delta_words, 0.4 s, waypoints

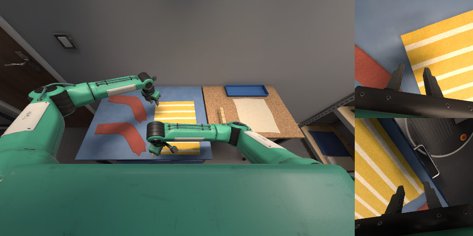R -89 636 205, -1 100 0, -40 -1 -91, 39. L -158 637 531, 8 99 9, 89 -3 -45, 39. Base. Head 0 57. Camera 907, 0 84 54, 100 0 0

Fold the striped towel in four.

R left 60 down 12 near 6 cw 18 tipright 1 L down 12 away 66 tipaway 2 cw 17 B500500500
